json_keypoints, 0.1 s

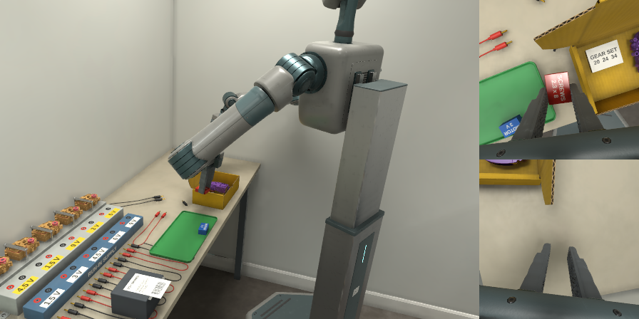R 697 -46 147, 18 10 -98, 94 29 20, 30. L 434 275 113, 17 5 -99, 28 -96 0, 37. Base. Camera -668 1283 860, 62 -69 -38, -72 -69 7
{"right": {"points": [675.5, -57.3, 264.1, 674.1, -53.0, 141.7, 720.4, -38.5, 151.7]}, "left": {"points": [414.0, 268.9, 231.6, 441.9, 247.1, 113.4, 425.8, 302.2, 113.4]}, "base": [0.0, 0.0, 0.000]}

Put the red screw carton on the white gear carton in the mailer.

{"right": {"points": [675.4, -57.3, 264.3, 673.9, -53.0, 141.9, 720.3, -38.5, 151.9]}, "left": {"points": [455.1, 209.4, 228.5, 484.7, 191.2, 110.3, 463.5, 243.0, 110.2]}, "base": [0.0, -0.1, 0.000]}
